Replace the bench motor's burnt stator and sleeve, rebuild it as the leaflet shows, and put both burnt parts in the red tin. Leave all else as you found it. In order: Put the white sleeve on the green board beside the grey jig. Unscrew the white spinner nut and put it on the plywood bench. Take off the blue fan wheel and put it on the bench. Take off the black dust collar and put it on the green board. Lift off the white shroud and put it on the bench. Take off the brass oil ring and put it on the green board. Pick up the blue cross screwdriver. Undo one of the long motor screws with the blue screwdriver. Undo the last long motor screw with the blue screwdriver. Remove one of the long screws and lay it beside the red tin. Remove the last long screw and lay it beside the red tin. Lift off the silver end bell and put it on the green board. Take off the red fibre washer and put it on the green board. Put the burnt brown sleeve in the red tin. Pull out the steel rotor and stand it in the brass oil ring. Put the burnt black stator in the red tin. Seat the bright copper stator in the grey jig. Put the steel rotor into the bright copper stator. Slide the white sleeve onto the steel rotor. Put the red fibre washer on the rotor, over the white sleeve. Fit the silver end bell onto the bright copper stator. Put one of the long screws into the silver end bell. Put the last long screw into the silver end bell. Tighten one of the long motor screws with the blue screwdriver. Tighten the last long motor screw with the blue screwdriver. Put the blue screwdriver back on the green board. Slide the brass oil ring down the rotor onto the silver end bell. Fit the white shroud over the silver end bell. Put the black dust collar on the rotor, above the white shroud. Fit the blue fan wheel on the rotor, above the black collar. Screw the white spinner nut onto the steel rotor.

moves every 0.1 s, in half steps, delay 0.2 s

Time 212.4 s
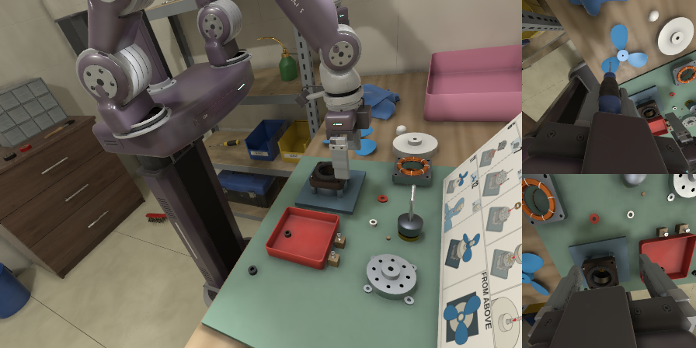C535 R524592377501600499455500411094e483478381 L537562452500600500542500409029e490454466

R475510533
hold
hold
hold
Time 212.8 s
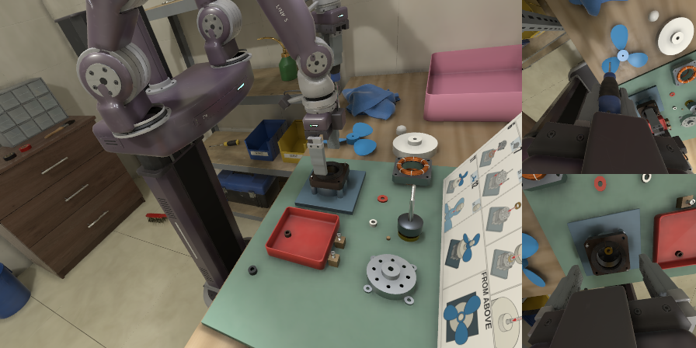C535 R516596388500600500455500411094e482478388 L537562452500600500542500409029e490454466

R500518500
R498540501
R498552501
R498552501500502500500
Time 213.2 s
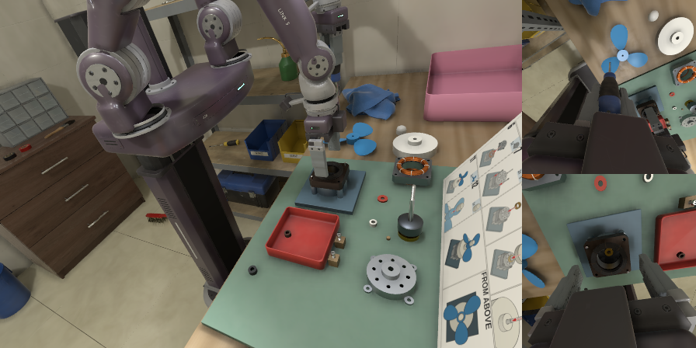C535 R516599388500600500455500411094e483479388 L537562452500600500542500409029e490454466

R497540499
R497526499
R497512499
hold
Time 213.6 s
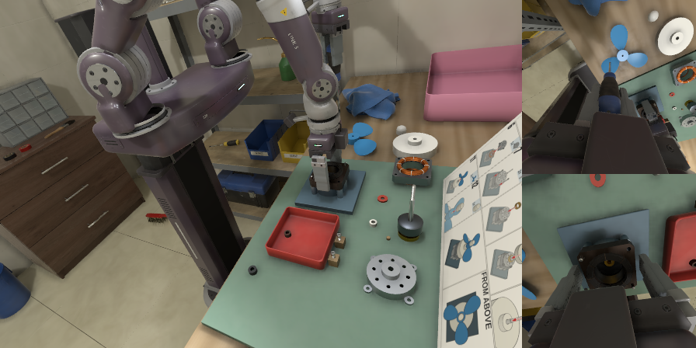C535 R517609388500600500454500411094e487487388 L537562452500600500542500409029e490454466

hold
R500498500500500500460
R499498498500500500460
R497498499500500500460
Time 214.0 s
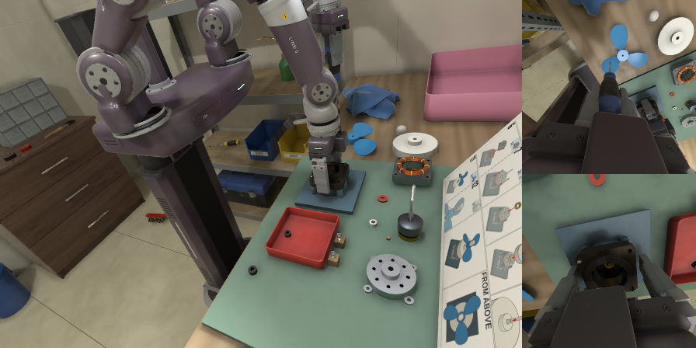C535 R516610388500600500454500411094e488489388 L537562452500600500542500409029e490454466

R497498499500500500490
R497498499500500500490
R497498499500500500490
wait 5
R498470501
R498440501
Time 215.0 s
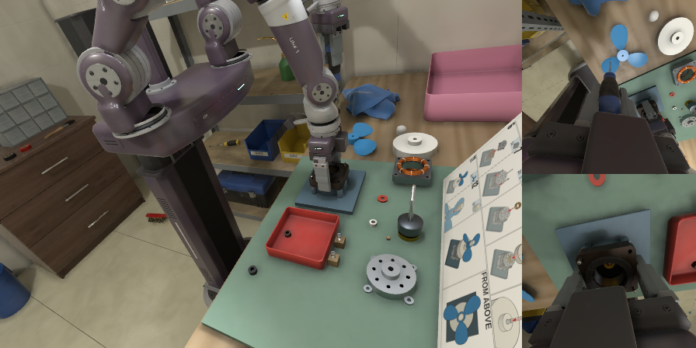C535 R516610388499600500454500411079e488489388 L537562452500600500542500409029e490454466

R497422499
R494424494
R481446467
R468478435
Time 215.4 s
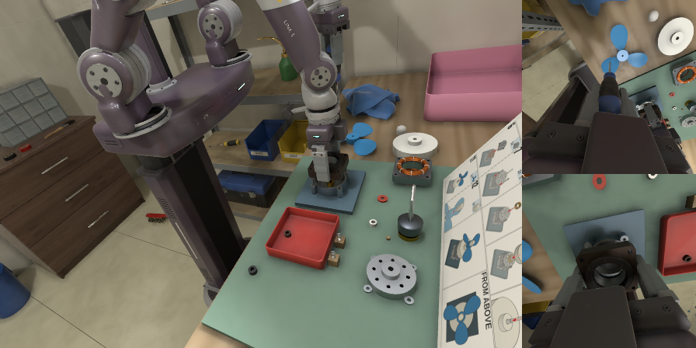C535 R516601388500600500454500411079e484481388 L537562452500600500542500409029e490454466

R456504414
R454518407
R451528406
R451534408
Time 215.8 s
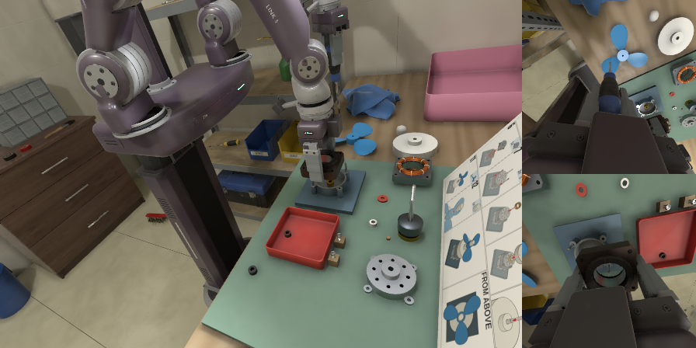C535 R510596374500600501454500411079e479476377 L537562452500600499542500409029e490454466

R449536409
R455532417
R470520448
R488504479497502499500
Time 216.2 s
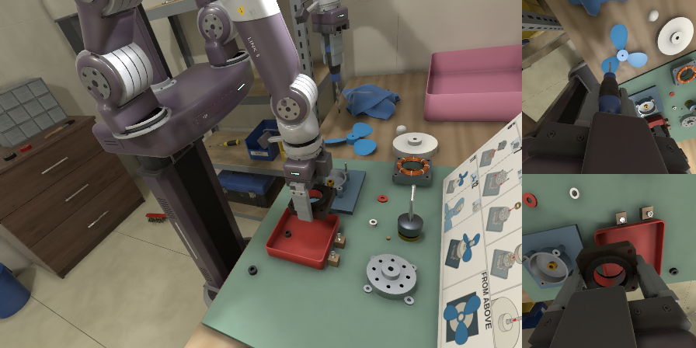C535 R500604355500600501454501411079e477482363 L537562452500600499542500409029e490454466

hold
hold
hold
hold
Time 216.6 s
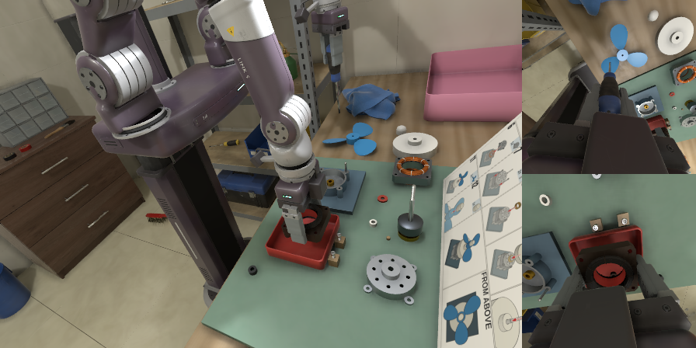C535 R498606350500600500453500412079e477483361 L537562452500600500542500409029e490454466

R501512497
R502530496
R502536499
R500532500
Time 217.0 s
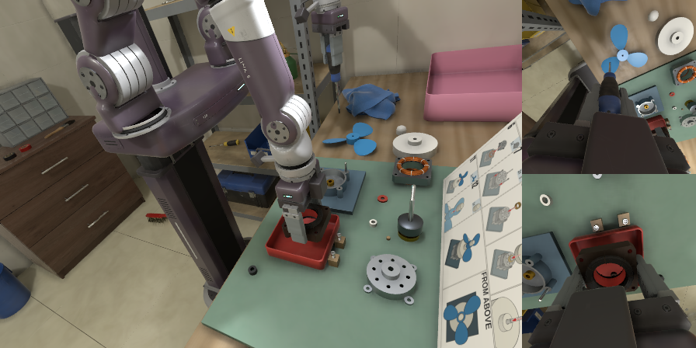C535 R498607350500600500453500411079e478484361 L537562452500600500542500409029e490454466

R497526502
R497520502
R498508501
hold
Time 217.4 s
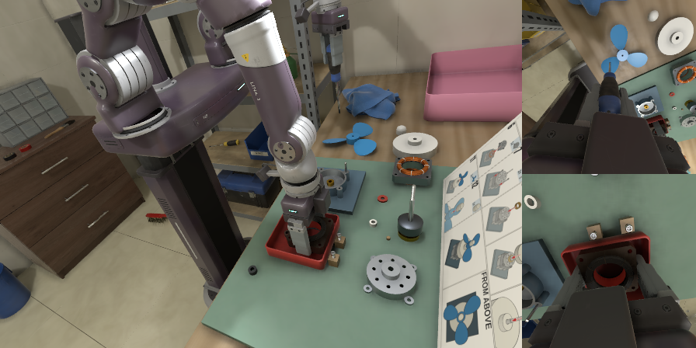C535 R498615350499600500453500412079e481491359 L537562452500600500542500409029e490454466

hold
R498502501500500500510
R498502501500500500506
hold
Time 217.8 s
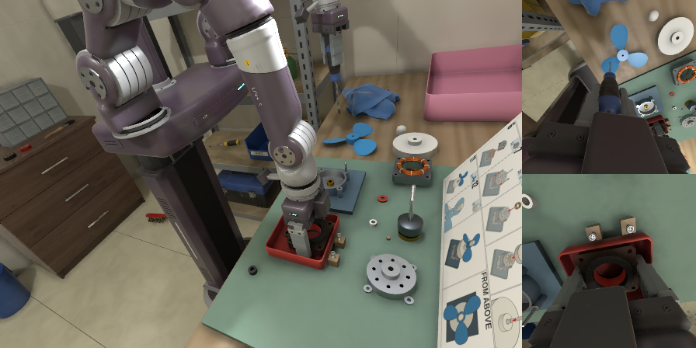C535 R498617350500600500453500412079e481492359 L537562452500600500542500409029e490454466

hold
R498494501
R498474501
R498452501
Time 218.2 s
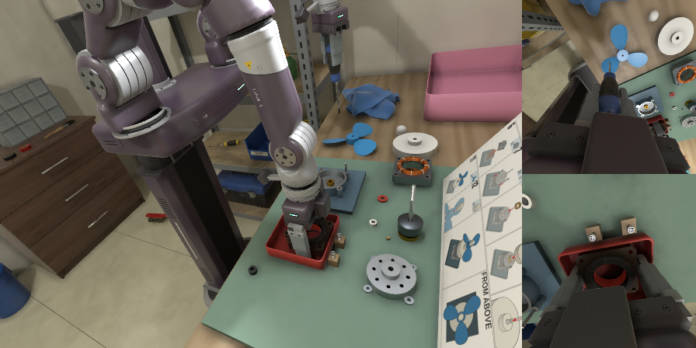C535 R498617350500600500453500412085e481493359 L537562452500600500542500409029e490454466

R498442501
R502444503500500500509
R529456518
R559470536499498498500
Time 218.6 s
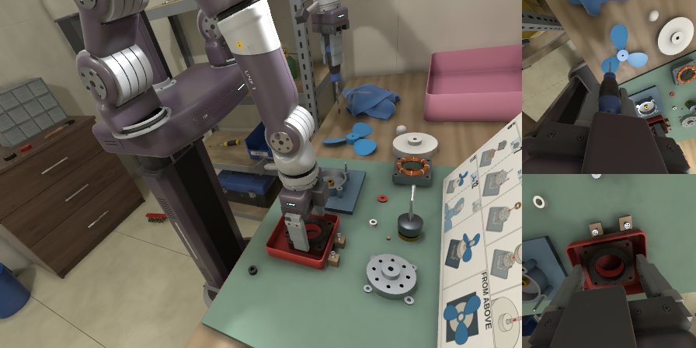C535 R498609350500600500453500412085e478486360 L537562452500600500542500409029e490454466

R580486549500498496500
R590494553500498496500
R591498554500500496500
R588500554499500494500
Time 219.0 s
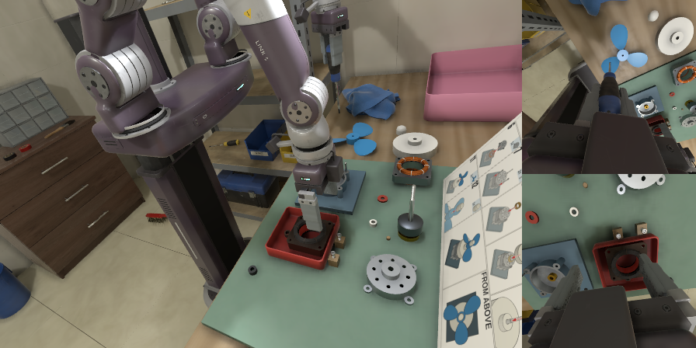C535 R512602358502600499454500411094e482483369 L537562452500600500542500409029e490454466

R591500554499498494500
R590500553499498494500
R591502554499498494500
R590502553499500494500
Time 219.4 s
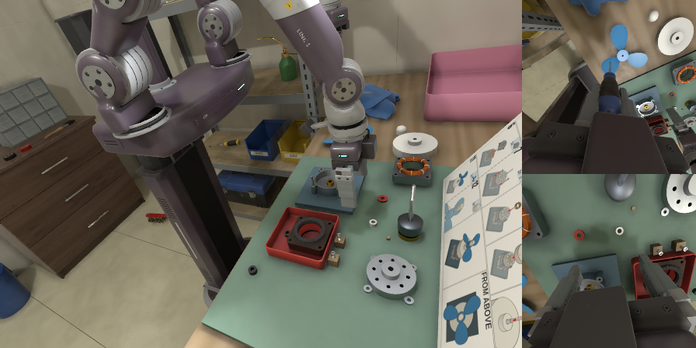C535 R528603367504600498454500411094e488487376 L537562452500600500542500409029e490454466

R591500554499500494500
R591500554499498494500
R588500554499498494500
R582502548499498494500
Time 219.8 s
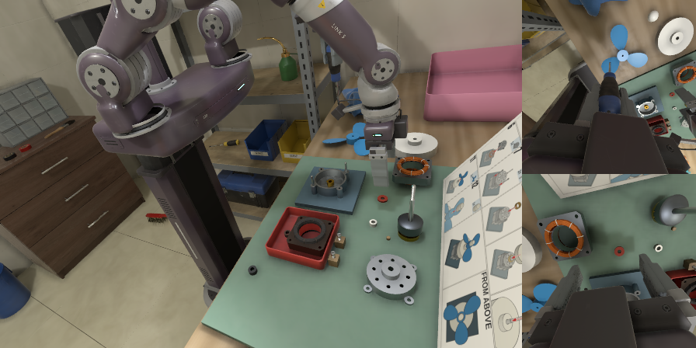C535 R548603378507600496455499411094e495496384 L537562452500600500542500409029e490454466

R552500531
R518500511500500496500
hold
hold
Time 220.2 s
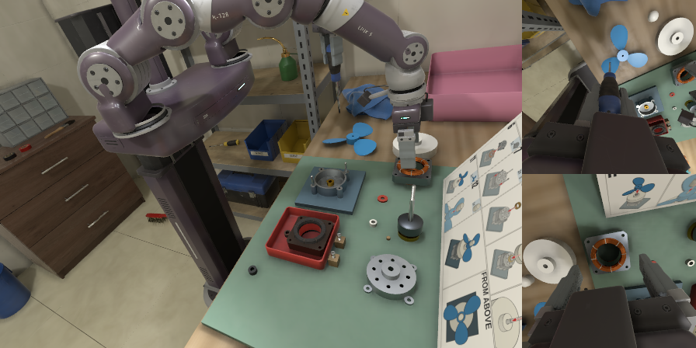C535 R564603388509599494456499410094e500509390 L537562452500600500542500409029e490454466

hold
hold
hold
hold
hold
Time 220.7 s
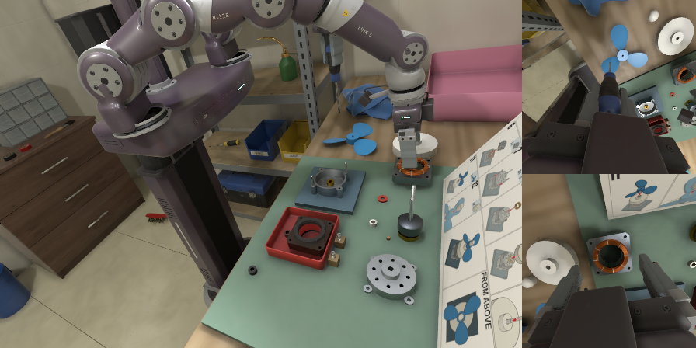C535 R564603388510599494456500410094e500509390 L537562452500600500542500409029e490454466

R495518496
R496540493
R501552493
R502550495
R502538496
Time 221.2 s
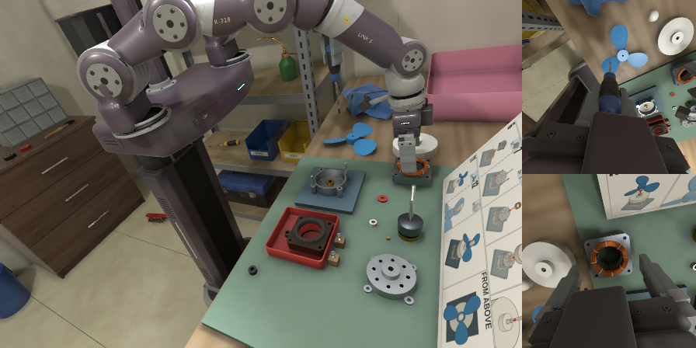C535 R564607387510599494456500410094e500512390 L537562452500600500542500409029e490454466

R501524497
R499512498
hold
R498500501
